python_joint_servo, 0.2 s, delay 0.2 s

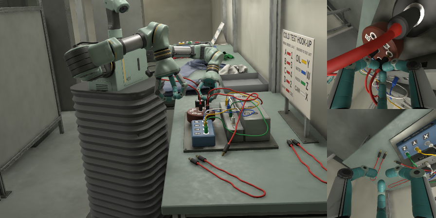R joints 111 56 -91 115 132 -116 48, 477 -289 227, 25 -4 -97, 63 77 13, 22, tips 0 -19 133, 16 9 132, -16 9 133. L joints 77 56 -81 121 115 -62 -7, 436 106 106, 8 -67 -74, -9 74 -67, 11, tips 0 10 129, 13 -7 133, -14 -5 133. Torso joints 316. Base. Camera 1039 -1333 561, -48 82 -29, 87 48 -8
right.servo_j([1.932, 0.975, -1.581, 2.012, 2.308, -2.028, 0.839])
right.gripper.move(0.022)
right.move_thumb(0.000, -0.019, 0.133)
right.move_index(0.016, 0.009, 0.132)
right.move_middle(-0.016, 0.009, 0.133)
left.servo_j([1.349, 0.971, -1.409, 2.107, 2.016, -1.080, -0.124])
left.gripper.move(0.011)
left.move_thumb(0.000, 0.010, 0.129)
left.move_index(0.013, -0.007, 0.133)
left.move_middle(-0.014, -0.005, 0.133)
torso.move(0.316)
base.move(0.000, 0.000, 0.000)

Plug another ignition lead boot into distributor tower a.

right.servo_j([1.931, 0.974, -1.581, 2.010, 2.308, -2.028, 0.838])
right.move_thumb(0.000, -0.018, 0.133)
right.move_index(0.015, 0.009, 0.132)
left.servo_j([1.439, 0.918, -1.477, 2.116, 1.995, -1.205, 0.032])
left.gripper.move(0.001)
left.move_thumb(0.000, 0.006, 0.126)
left.move_index(0.000, 0.000, 0.123)
left.move_middle(-0.001, 0.000, 0.123)
